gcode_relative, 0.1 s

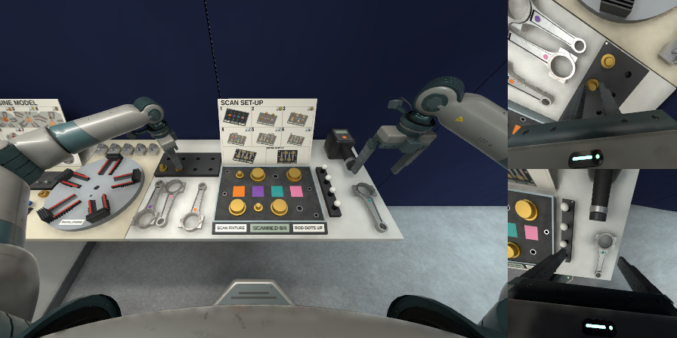R 505 -417 154, 0 0 -100, 0 -100 0, 128. L 632 343 42, 0 0 -100, 77 64 0, 34. Base. Head 0 50. Camera 132 0 602, 64 0 -77, 0 -100 0

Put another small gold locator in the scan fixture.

T2 G91 G1 X-0.4 Y-0.2 Z-3.8
